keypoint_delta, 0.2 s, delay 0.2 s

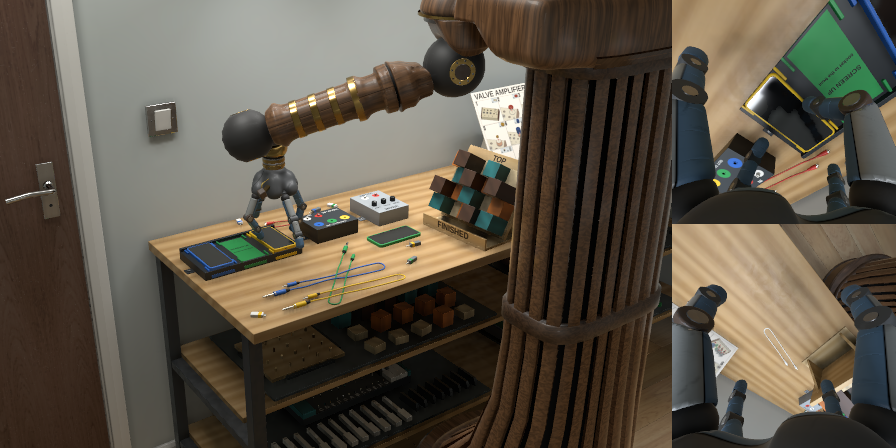R 671 654 2333, 0 100 0, -83 0 -55, 195, tips 0 -110 179, 109 0 179, 0 109 179, -109 0 179. L -169 879 2021, 0 100 -1, -85 0 -53, 78, tips 0 49 178, 129 0 171, 0 -49 178, -127 0 172. Base. Camera 938, 0 39 92, 100 1 0

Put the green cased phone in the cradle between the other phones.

R500500500500500500500500500i500500500m500500500r500500500 L588483496500496484514499476t500501500i516500488m500500500r482500487 B500500500
